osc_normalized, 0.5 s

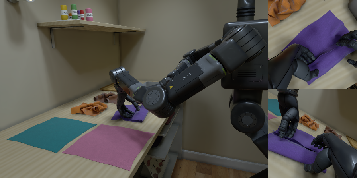R 459 -63 840, 25 26 -93, 95 9 28, 66, tips 15 6 124, 21 87 125, 4 88 125, -13 88 122, -27 90 109. L 478 50 832, -66 -26 -71, -74 8 66, 30, tips 15 -24 124, 21 -69 125, 4 -69 125, -13 -70 122, -28 -71 109. Base. Camera 77 939 1191, 40 -89 -24, -91 -41 -2

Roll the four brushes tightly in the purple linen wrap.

[-0.006, 0.002, -0.047, 0.000, -0.056, 0.013, -0.38, 0.000, 0.000, 0.000, 0.000, 0.000, 0.000, 0.000, 0.000, 0.000, 0.000, 0.000, 0.000, 0.000, 0.000, 0.000, 0.000, 0.000, 0.000, 0.000, 0.000, 0.000, 0.34, 0.000, 0.000, 0.000, 0.000, 0.000, 0.000, 0.000, 0.000, 0.000, 0.000, 0.000, 0.000, 0.000, 0.000, 0.000, 0.000, 0.000, 0.000]
